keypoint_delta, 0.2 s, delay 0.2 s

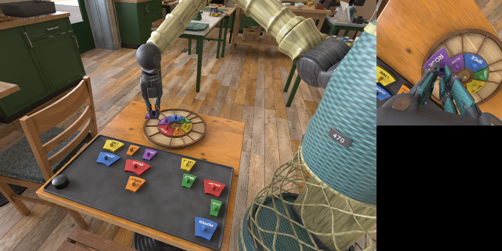R -131 461 690, 0 100 -1, 98 0 19, 12. Base. Camera 1299, 2 61 80, 100 -3 0

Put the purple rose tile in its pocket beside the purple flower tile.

R497526513512501501487501500
